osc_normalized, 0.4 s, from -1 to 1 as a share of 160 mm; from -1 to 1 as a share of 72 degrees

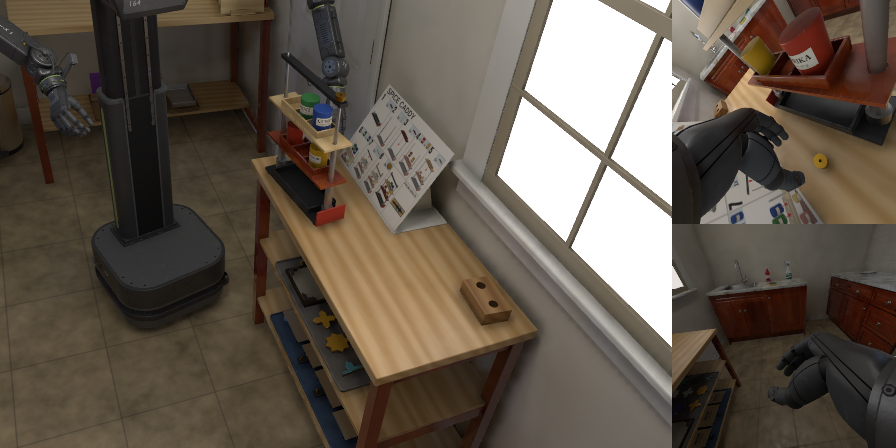R 371 -330 303, 46 54 -71, 76 -64 0, 24, tips 13 21 104, 18 58 106, 3 58 105, -11 58 103, -23 60 91. L 508 380 144, -6 3 -100, -85 53 7, 46, tips 13 -10 105, 18 -69 105, 3 -69 105, -11 -69 102, -23 -71 91. Base. Camera 1862 -820 1240, -56 54 -63, 62 78 11

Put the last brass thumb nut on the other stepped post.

[0.000, 0.000, 0.000, 0.000, 0.000, 0.000, 0.41, 0.000, 0.000, 0.000, 0.000, 0.000, 0.000, 0.000, 0.000, 0.000, 0.000, 0.000, 0.000, 0.000, 0.000, 0.000, 0.039, -0.044, -0.340, -0.019, -0.021, 0.057, -0.15, 0.000, 0.000, 0.000, 0.000, 0.000, 0.000, 0.000, 0.000, 0.000, 0.000, 0.000, 0.000, 0.000, 0.000, 0.000, 0.000, 0.000, 0.000]
